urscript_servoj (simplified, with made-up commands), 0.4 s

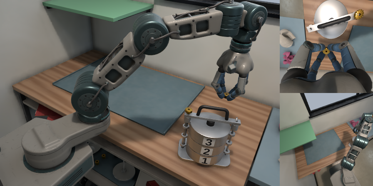R joints 18 34 35 54 -18 93 -86, 509 -401 228, -3 1 -100, 63 78 -1, 18, tips 0 -18 157, 18 0 156, 0 19 157, -19 0 157. Torso joints 585. Base. Camera -223 -524 667, 70 46 -55, 56 -83 2
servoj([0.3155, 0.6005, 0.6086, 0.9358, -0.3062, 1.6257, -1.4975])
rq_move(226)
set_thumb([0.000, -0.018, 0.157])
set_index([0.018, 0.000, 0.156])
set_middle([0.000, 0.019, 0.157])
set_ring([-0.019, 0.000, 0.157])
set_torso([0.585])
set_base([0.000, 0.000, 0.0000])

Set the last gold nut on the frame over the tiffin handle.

servoj([0.4867, 0.5545, 0.5539, 1.0021, -0.3591, 1.5843, -1.7873])
rq_move(249)
set_thumb([0.000, -0.011, 0.153])
set_index([0.004, 0.000, 0.149])
set_middle([0.000, 0.004, 0.150])
set_ring([-0.005, 0.000, 0.150])
set_base([0.000, 0.000, -0.0005])
